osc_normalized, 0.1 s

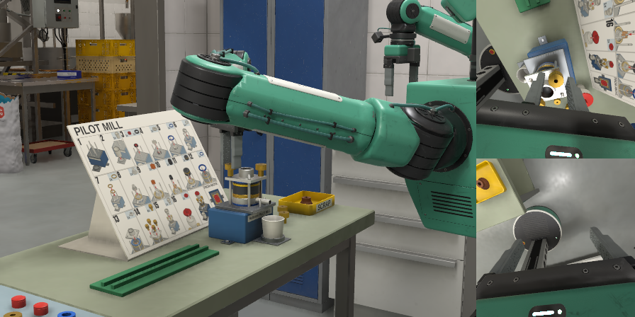R 417 -284 304, -1 -1 -100, 0 -100 1, 110. L 499 289 172, 0 -1 -100, 96 -29 0, 36. Camera -549 1366 440, 68 -71 -17, -72 -69 0

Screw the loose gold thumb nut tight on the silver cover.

[0.000, 0.000, 0.000, 0.000, 0.000, 0.000, -1.00, 0.001, -0.002, 0.001, -0.003, -0.007, -0.351, 1.00]
